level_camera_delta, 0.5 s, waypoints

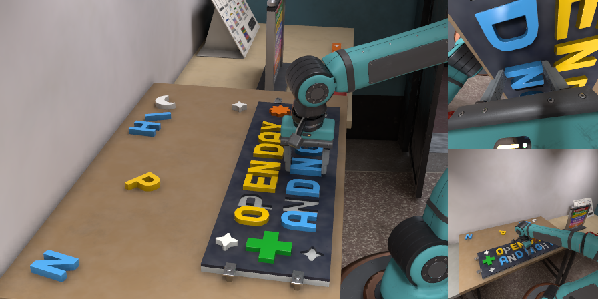R 180 679 1196, 4 98 19, -98 1 19, 69. Base. Camera 718, 0 47 88, 100 0 0

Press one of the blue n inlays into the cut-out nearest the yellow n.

R500506500500500500490 B500500500
